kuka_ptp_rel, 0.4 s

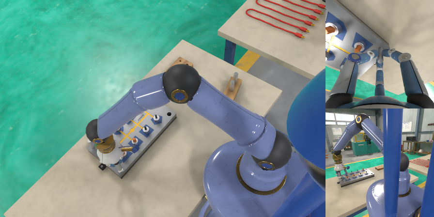R joints -18 42 19 93 -17 48 -56, 487 269 926, -1 0 -100, -18 98 1, 13, tips 0 -13 146, 13 7 146, -13 8 147. Torso joints 585. Base. Camera -5 428 1965, 41 -36 -84, -76 -64 -10

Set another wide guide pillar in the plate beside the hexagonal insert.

PTP_REL {A1 0.62, A2 -2.64, A3 0.90, A4 -0.46, A5 0.94, A6 3.06, A7 -0.63}
GRIP(39.9)
SET_thumb({thumb_x 0.0, thumb_y -13.7, thumb_z 0.0})
SET_index({index_x 12.1, index_y 7.2, index_z 0.5})
SET_middle({middle_x -10.5, middle_y 5.9, middle_z 0.0})
